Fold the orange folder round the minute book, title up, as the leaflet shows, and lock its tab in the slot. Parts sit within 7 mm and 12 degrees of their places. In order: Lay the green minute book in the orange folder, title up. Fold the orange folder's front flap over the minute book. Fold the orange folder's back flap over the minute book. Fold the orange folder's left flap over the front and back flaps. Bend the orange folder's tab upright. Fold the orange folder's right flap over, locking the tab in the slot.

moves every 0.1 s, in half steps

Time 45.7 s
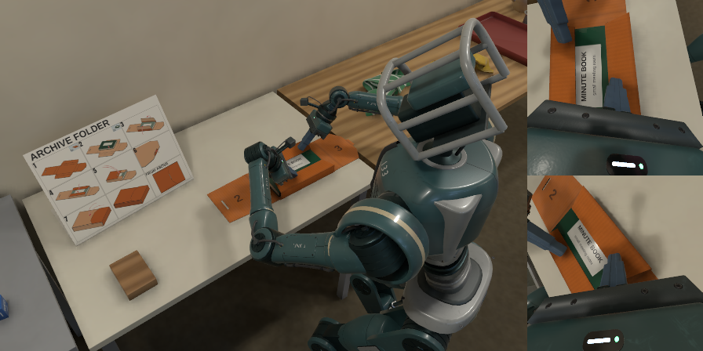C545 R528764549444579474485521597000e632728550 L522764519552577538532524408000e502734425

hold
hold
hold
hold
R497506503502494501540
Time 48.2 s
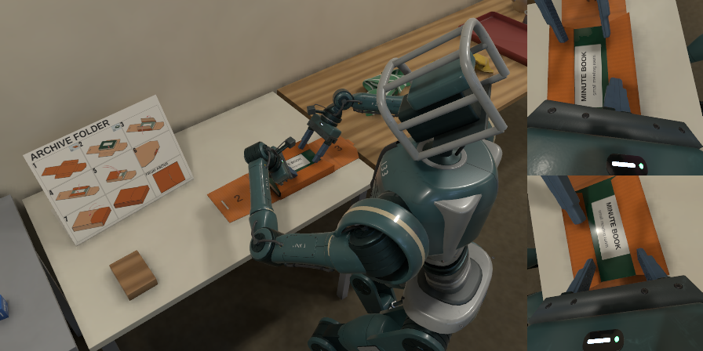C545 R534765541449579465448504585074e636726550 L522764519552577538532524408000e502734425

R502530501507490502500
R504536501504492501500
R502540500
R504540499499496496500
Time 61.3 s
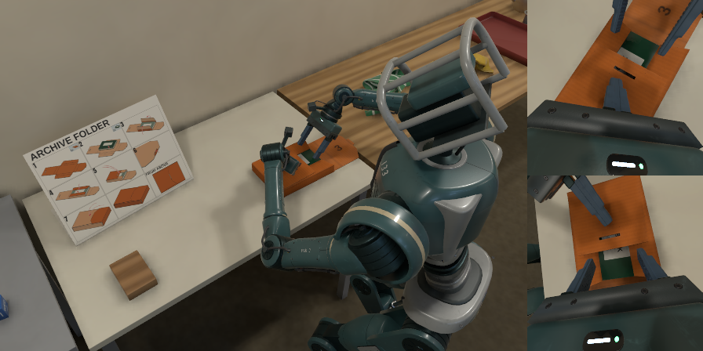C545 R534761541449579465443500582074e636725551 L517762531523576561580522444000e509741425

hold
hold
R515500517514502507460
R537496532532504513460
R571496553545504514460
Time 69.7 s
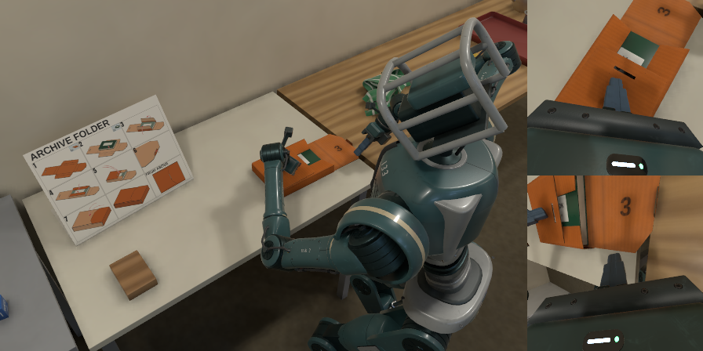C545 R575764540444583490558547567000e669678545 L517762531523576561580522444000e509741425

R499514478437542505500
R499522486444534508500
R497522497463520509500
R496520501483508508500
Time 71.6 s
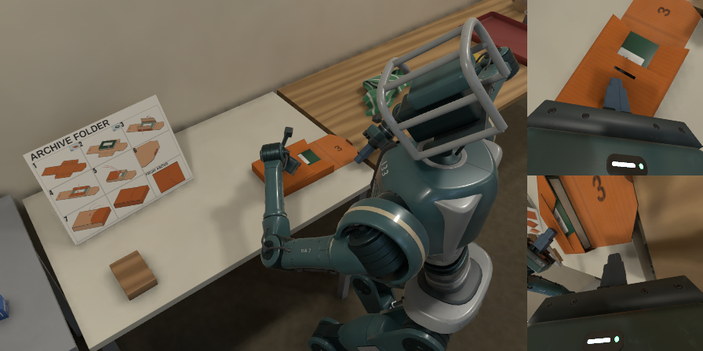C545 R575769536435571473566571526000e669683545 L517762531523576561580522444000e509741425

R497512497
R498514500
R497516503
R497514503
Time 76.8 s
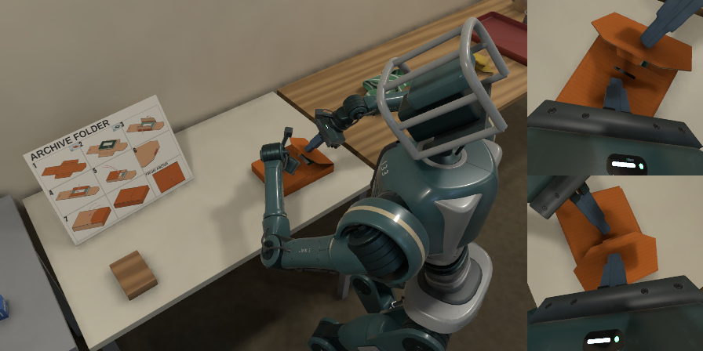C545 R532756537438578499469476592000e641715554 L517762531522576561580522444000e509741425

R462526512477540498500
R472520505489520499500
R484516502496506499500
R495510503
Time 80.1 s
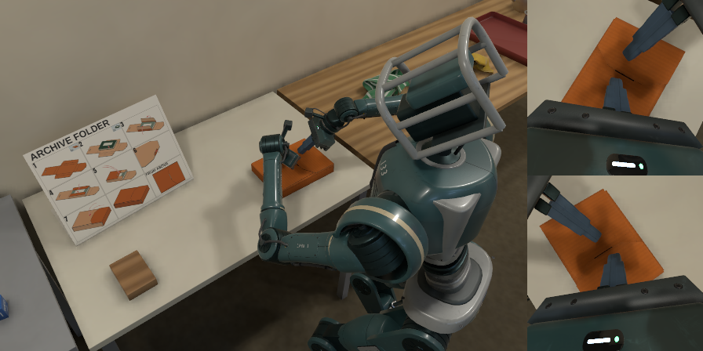C545 R528758538439579501482484597000e635721553 L516758531522579557580519443000e507738427

hold
hold
R501502498 L502500500
L501500498
L501500498
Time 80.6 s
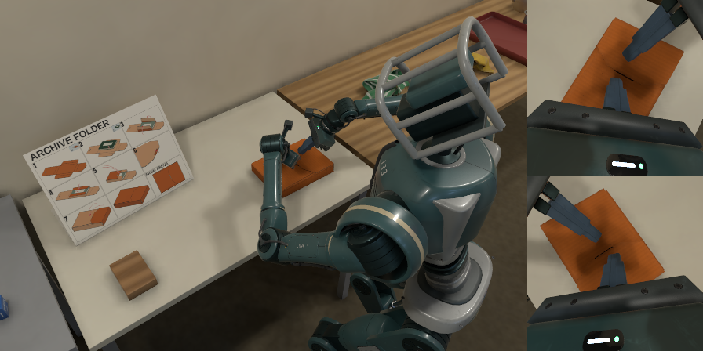C545 R528758538439579501482484597000e635721553 L517758531522579557580519443000e507738427

hold
hold
R516486498500500500540 L494486485500500500540
R533470498500500500540 L486472470500500500540
R551454498500500500540 L480454453500498500540
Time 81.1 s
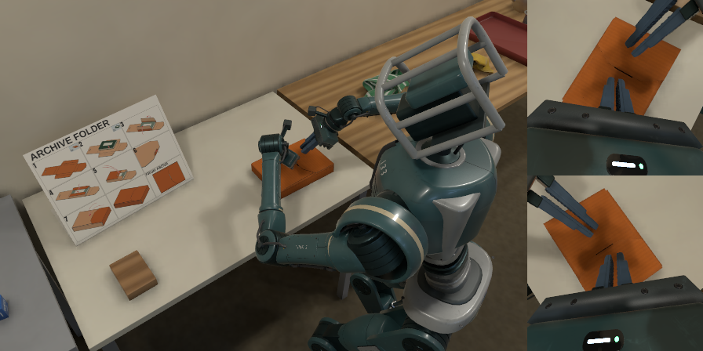C545 R531755538439579501482484597012e638718553 L515755528522579557580519443010e505737425

R559448498500500500540 L478448446500498498540
R555452499500500500538 L479452449500500500540
R541462498 L484464461500500500532e485496479
R522480499 L491480480e496500491
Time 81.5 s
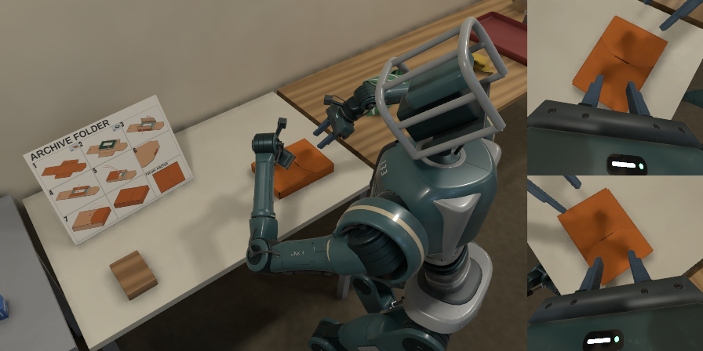C545 R542745537438579502482484597048e649708554 L511745517521579558580519444046e500736418

hold
hold
hold
hold
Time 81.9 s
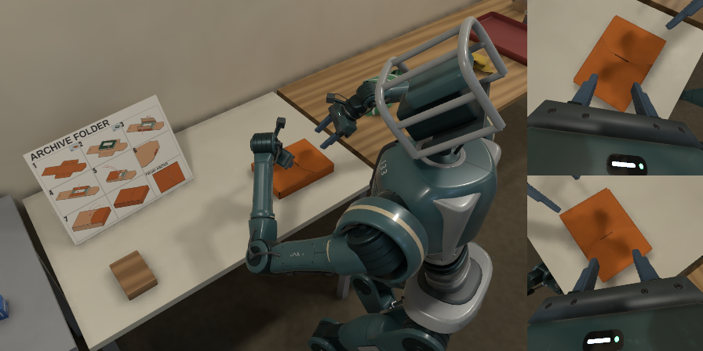C545 R543745537438579501482484597059e650707554 L511744516522579558580519444060e500736418

hold
hold
hold
hold
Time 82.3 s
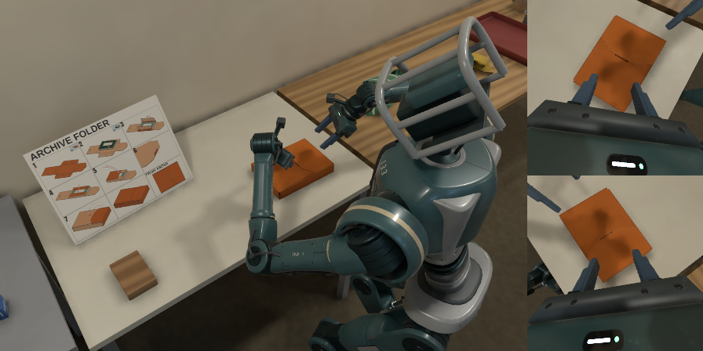C545 R543745537439579501482484597059e650707554 L511744517522579558580519444060e500736418

hold
hold
hold
hold
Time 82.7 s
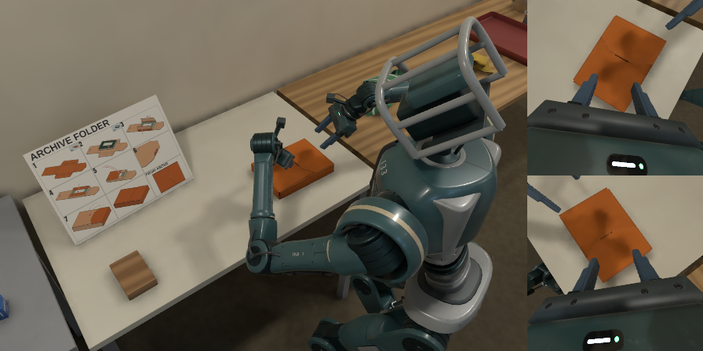C545 R543745537439579501482484597059e650707554 L511744517522579558580519444060e500736418

hold
hold
hold
hold
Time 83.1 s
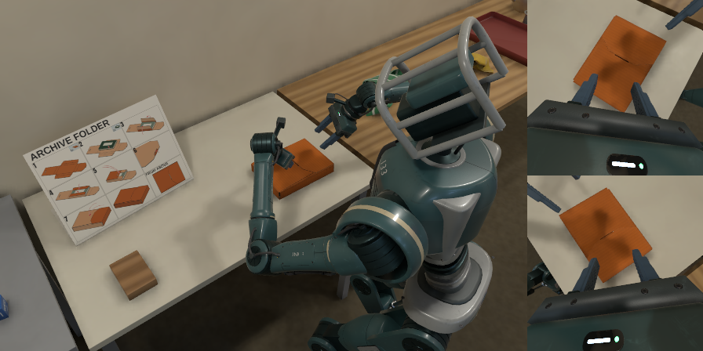C545 R543745537439579501482484597059e650707554 L511744517522579558580519444060e500736418

done
